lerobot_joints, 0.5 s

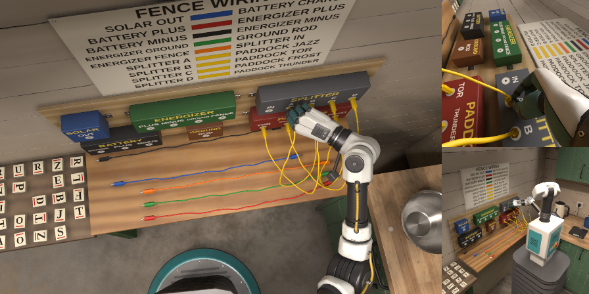R joints 32 48 90 104 -61 -88, 596 -341 256, 79 26 -56, 7 87 49, 0, tips 10 44 121, 17 52 122, 7 45 63, -10 43 56, -22 42 51. Torso joints 429. Base. Camera 223 -107 1293, 27 -2 -96, -10 -100 0
{"j1.pos": 31.9, "j2.pos": 47.8, "j3.pos": 89.8, "j4.pos": 104.1, "j5.pos": -61.1, "j6.pos": -88.2, "grip.pos": 0, "thumb_x.pos": 9.9, "thumb_y.pos": 43.7, "thumb_z.pos": 120.7, "index_x.pos": 17.2, "index_y.pos": 51.6, "index_z.pos": 122.4, "middle_x.pos": 6.9, "middle_y.pos": 45.5, "middle_z.pos": 63.2, "ring_x.pos": -10.0, "ring_y.pos": 42.9, "ring_z.pos": 55.8, "little_x.pos": -21.9, "little_y.pos": 42.1, "little_z.pos": 50.6, "t1.pos": 428.5, "forward.pos": 0.0, "left.pos": 0.0, "turn_left.pos": 0.0}

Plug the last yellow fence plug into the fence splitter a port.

{"j1.pos": 30.0, "j2.pos": 49.3, "j3.pos": 91.1, "j4.pos": 105.8, "j5.pos": -59.8, "j6.pos": -88.7, "grip.pos": 0, "thumb_x.pos": 17.3, "thumb_y.pos": 49.8, "thumb_z.pos": 119.9, "index_x.pos": 17.9, "index_y.pos": 46.5, "index_z.pos": 121.4, "middle_x.pos": 6.9, "middle_y.pos": 45.4, "middle_z.pos": 62.2, "ring_x.pos": -10.3, "ring_y.pos": 43.5, "ring_z.pos": 56.3, "little_x.pos": -21.5, "little_y.pos": 42.2, "little_z.pos": 50.6, "t1.pos": 428.3, "forward.pos": 0.0, "left.pos": 0.0, "turn_left.pos": 0.0}
